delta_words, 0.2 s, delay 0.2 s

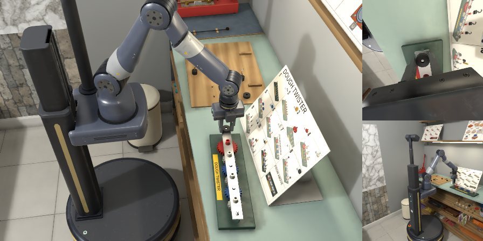R 148 1085 1031, 0 100 1, 99 0 16, 31. Base. Camera 1162, -1 71 70, 100 2 0

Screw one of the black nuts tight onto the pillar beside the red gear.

R right 1 away 1 cw 49 close 6 B500500500
